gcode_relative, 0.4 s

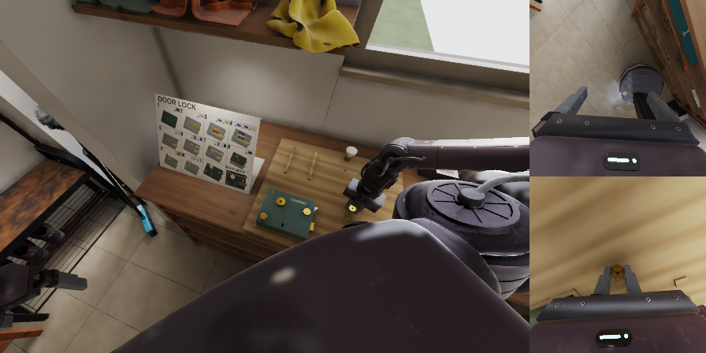R 221 -462 50, 0 0 -100, -93 -36 0, 24. L 333 310 264, 0 0 -100, 0 -100 0, 110. Base. Head -30 56. Camera 115 -37 697, 49 -28 -83, -50 -86 0

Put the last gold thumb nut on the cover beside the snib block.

T1 G91 G1 X25.9 Y29.8 Z34.1 A0.0 B-0.2 C29.0 S12.2
